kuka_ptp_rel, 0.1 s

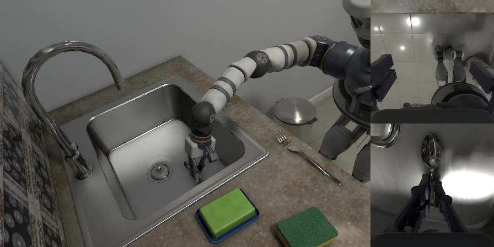R joints 135 7 52 36 -54 -67 114, 665 -145 766, 27 6 -96, -96 4 -27, 6. L joints 167 38 89 98 -47 -111 68, 334 159 1011, 0 0 -100, 0 -100 0, 120. Torso joints 320. Camera 855 314 1453, -28 -68 -67, -85 50 -16

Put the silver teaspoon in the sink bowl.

R: PTP_REL {A1 -0.06, A2 -0.04, A3 -0.03, A4 -0.06, A5 0.03, A6 0.03, A7 -0.02}
R: GRIP(25.1)
